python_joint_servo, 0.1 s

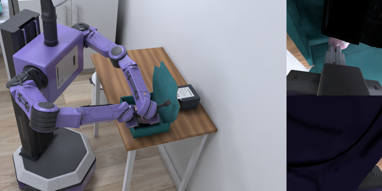R joints 116 41 56 105 -42 -39 19, 522 -40 62, 16 62 -77, 57 -69 -44, 6. L joints 96 -17 68 35 -50 -132 -51, 604 27 62, 14 61 -78, -58 69 44, 3. Torso joints 607. Base. Camera 770 -1023 1151, -17 72 -67, 93 34 13
right.servo_j([2.030, 0.707, 0.970, 1.840, -0.726, -0.680, 0.329])
right.gripper.move(0.006)
left.servo_j([1.684, -0.299, 1.184, 0.619, -0.864, -2.310, -0.888])
left.gripper.move(0.003)
torso.move(0.607)
base.move(0.000, 0.000, 0.000)

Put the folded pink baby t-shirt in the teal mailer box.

right.servo_j([2.008, 0.710, 0.977, 1.816, -0.715, -0.689, 0.303])
right.gripper.move(0.005)
left.servo_j([1.647, -0.362, 1.177, 0.493, -0.905, -2.287, -0.957])
left.gripper.move(0.018)
base.move(0.000, 0.000, -0.001)
